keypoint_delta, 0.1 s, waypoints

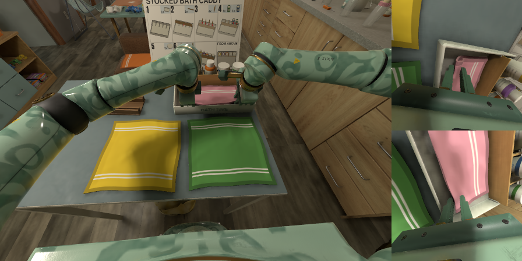R 163 373 412, -2 92 40, -4 -40 91, 16. L -29 371 405, -1 91 41, -4 -41 91, 16. Base. Head -4 55. Camera 411, 0 82 57, 100 0 0

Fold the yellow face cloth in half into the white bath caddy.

R501476490501502497501499505 L501476489499498504499502496 B500500500 E501500
